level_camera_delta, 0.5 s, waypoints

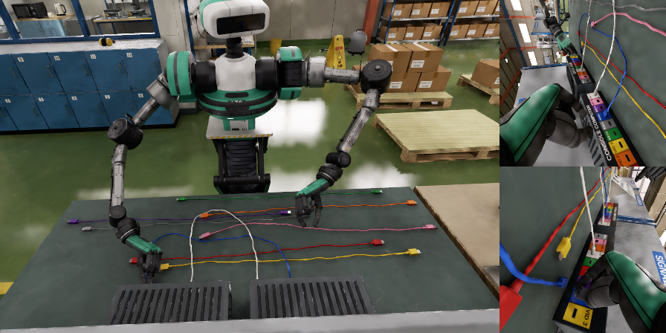R -333 753 463, 3 59 -80, 100 -1 3, 0, tips 15 39 125, 17 51 125, 6 44 72, -10 41 64, -21 39 58. L 163 642 578, 0 64 -77, 100 0 1, 9, tips 15 -30 124, 15 -64 125, 7 -43 74, -10 -40 66, -22 -39 60. Base. Camera 795, -2 59 81, 100 3 0

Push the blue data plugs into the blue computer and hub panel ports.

R499498492t501506498i501497499m500500498r500500499l500500499 L500500500t500500500i500500500m500500499r500500499l500500500 B500500500
